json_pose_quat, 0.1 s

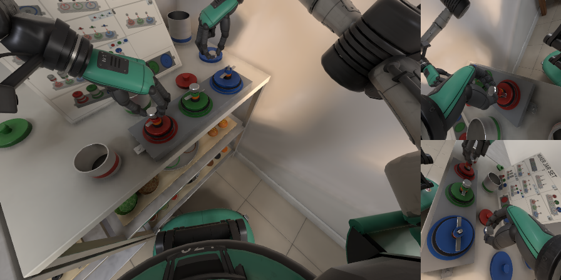R 644 -93 99, 1 0 -100, -22 98 0, 20, tips 14 30 124, 23 64 125, 6 65 125, -9 40 60, -21 39 54. L 418 87 96, 13 -3 -99, -4 100 -4, 20, tips 15 -30 124, 23 -65 125, 6 -64 125, -10 -43 56, -22 -41 51. Base. Camera 182 -11 352, 49 -10 -87, -14 -99 4
{"right": {"position": [0.644, -0.093, 0.099], "rotation": [0.005, -0.111, 0.994, 0.002], "gripper": 0.020, "thumb": [0.014, 0.030, 0.124], "index": [0.023, 0.064, 0.125], "middle": [0.006, 0.065, 0.125], "ring": [-0.009, 0.040, 0.060], "little": [-0.021, 0.039, 0.054]}, "left": {"position": [0.418, 0.087, 0.096], "rotation": [0.065, -0.019, 0.998, -0.017], "gripper": 0.020, "thumb": [0.015, -0.030, 0.124], "index": [0.023, -0.065, 0.125], "middle": [0.006, -0.064, 0.125], "ring": [-0.010, -0.043, 0.056], "little": [-0.022, -0.041, 0.051]}, "base": [0.000, 0.000, 0.000]}

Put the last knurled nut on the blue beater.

{"right": {"position": [0.612, -0.118, 0.124], "rotation": [0.000, -0.226, 0.974, 0.001], "gripper": 0.005, "thumb": [0.016, 0.046, 0.119], "index": [0.022, 0.057, 0.123], "middle": [0.006, 0.058, 0.122], "ring": [-0.009, 0.040, 0.058], "little": [-0.021, 0.040, 0.053]}, "left": {"gripper": 0.005, "thumb": [0.015, -0.040, 0.121], "index": [0.023, -0.060, 0.124], "middle": [0.007, -0.059, 0.123], "little": [-0.021, -0.041, 0.051]}}
